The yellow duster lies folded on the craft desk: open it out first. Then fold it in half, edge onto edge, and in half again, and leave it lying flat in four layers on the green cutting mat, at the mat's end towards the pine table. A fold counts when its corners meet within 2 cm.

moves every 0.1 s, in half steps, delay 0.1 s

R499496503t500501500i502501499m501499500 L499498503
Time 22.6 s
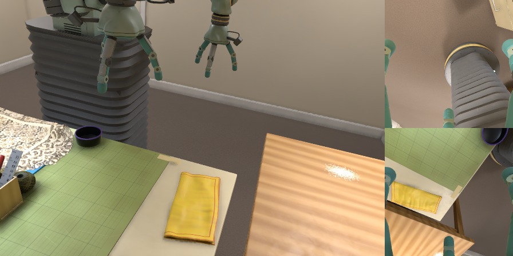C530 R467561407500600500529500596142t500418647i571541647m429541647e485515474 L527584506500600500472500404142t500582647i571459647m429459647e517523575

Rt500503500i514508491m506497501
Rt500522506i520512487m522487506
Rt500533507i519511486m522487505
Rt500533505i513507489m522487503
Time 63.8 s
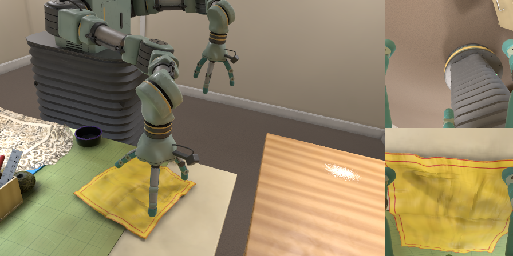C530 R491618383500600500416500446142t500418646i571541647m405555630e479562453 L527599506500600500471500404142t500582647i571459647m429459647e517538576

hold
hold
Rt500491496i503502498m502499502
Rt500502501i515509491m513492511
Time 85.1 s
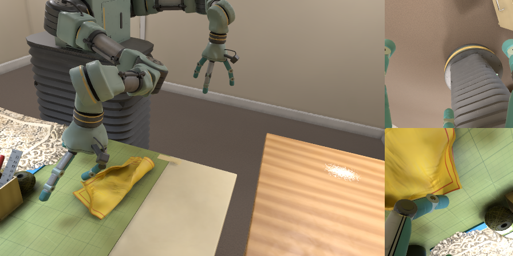C530 R446617384483598497403482485136t500491644i594555629m405555630e475576451 L527599506500600500471500404142t500582647i571459647m429459647e517538576

R473454507
R486472504
R493486503
hold
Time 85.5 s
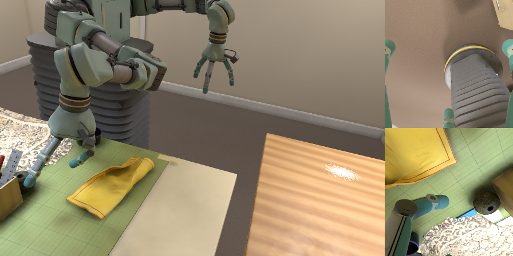C530 R440609385483598497403482486136t500491644i594555629m405555630e475573448 L527598506500600500471500404142t500582647i571459647m429459647e517538576

R499496503
hold
Rt500493501i496497505
Rt500485500i485491512
Rt500475505i480489514
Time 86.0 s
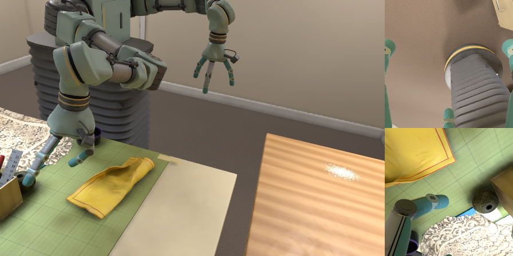C530 R440609385482598497403482486137t500488644i593554632m405555630e475572448 L527599506500600500471500404142t500582647i571459647m429459647e517538576

Rt500463507i480488513
Rt500464504i479488510
Rt500466498i478487508
Rt500466493i478487506
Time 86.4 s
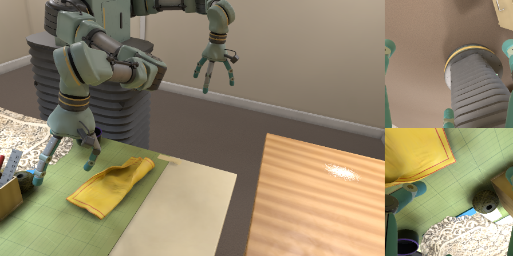C530 R440609385482598497403482486142t500451651i571541646m405555630e475572448 L527599506500600500471500404142t500582647i571459647m429459647e517538576

Rt500466489i478487504
Rt500472488i478487501
Rt500479489i478487499
Rt500486492i478487497
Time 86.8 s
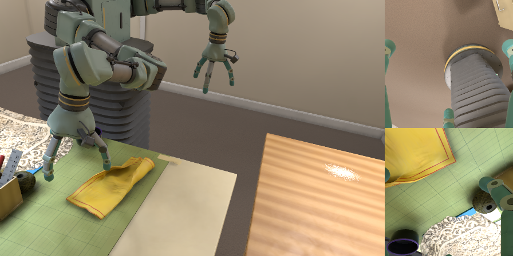C530 R440609385482598497403482486142t500409640i543525652m405555630e475572448 L527599506500600500471500404142t500582647i571459647m429459647e517538576

Rt500490494i481489497
Rt500492495i483490496
Ri486492497
hold
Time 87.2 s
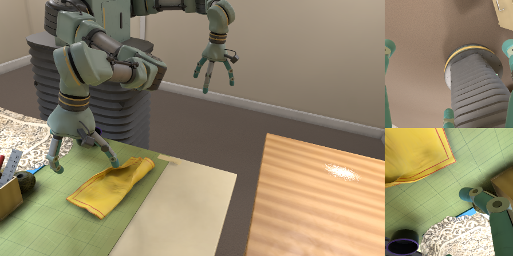C530 R440609385482598497403482486142t500393631i519511649m405555630e475572448 L527599506500600500471500404142t500582647i571459647m429459647e517538576

R504496505501502497500
R518498512502504495500i498499499
R537498521507510491500
R562500533511516485500
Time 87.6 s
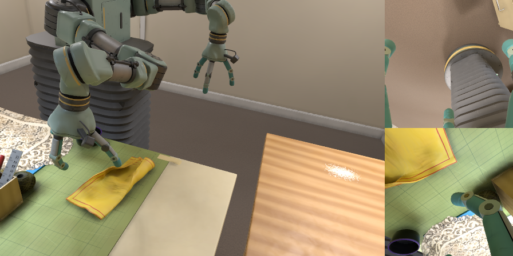C530 R441609386484599498402484487138t500391629i510506647m405555630e476571449 L527599506500600500471500404142t500582647i571459647m429459647e517538576

R583502543513520479500
R599502549516524476500
R605504553517526473500
R606504555519526473500
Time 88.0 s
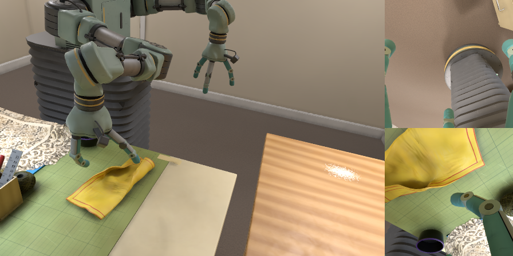C530 R453610391493600505400493495138t500391629i510506647m405555630e479564453 L527599506500600500471500404142t500582647i571459647m429459647e517538576

R597506550516524476500e519460533
R581512542513520479500
R556522529509514485500
R531536517
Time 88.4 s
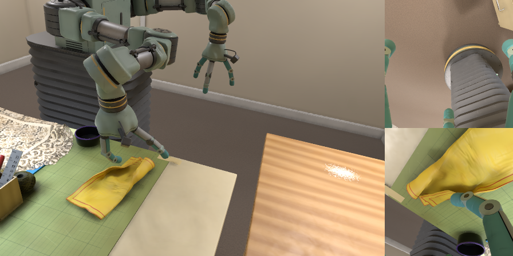C530 R469611399508599515401507509138t500391629i510506647m405555630e482556458 L527598506500600500471500404142t500582647i571459647m429459647e517538575

R513546510
R502550510
R501544519
R501528534
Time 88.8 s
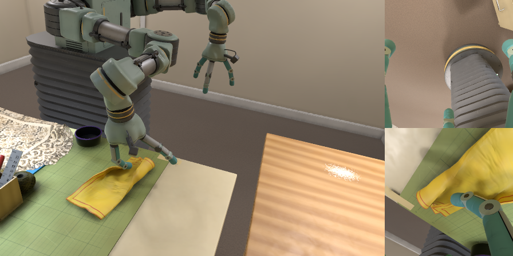C530 R474619401512598517401510512138t500391629i510506647m405555630e483561460 L527599506500600500471500404142t500582647i571459647m429459647e517538575

R501512548
R490496554
R477486553
R462482549
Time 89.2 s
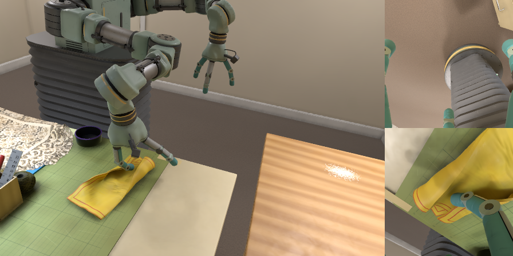C530 R474622407512598516401511512138t500391629i510506647m405555630e485562465 L527599506500600500471500404142t500582647i571459647m429459647e517538576

R455486543
R451496538e502518514
R455508532e499524509
R459514526
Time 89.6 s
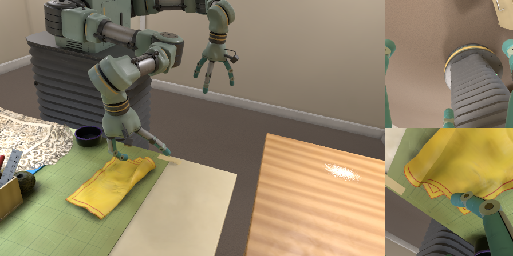C530 R468620414513598516401511512138t500391629i510506647m405555630e486562470 L527598506500600500471500404142t500582647i571459647m429459647e517538575

R467514520
hold
hold
hold
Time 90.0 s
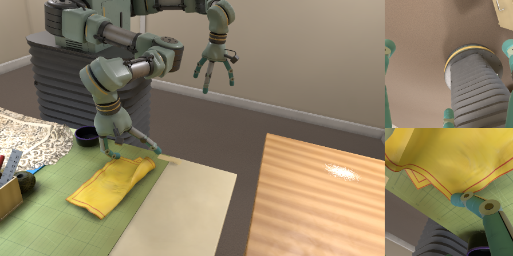C530 R462623418512598516401510512138t500391629i510506647m405555630e486565471 L527599506500600500471500404142t500582647i571459647m429459647e517538575

hold
R511496495
R528496488
R544496481500502500500
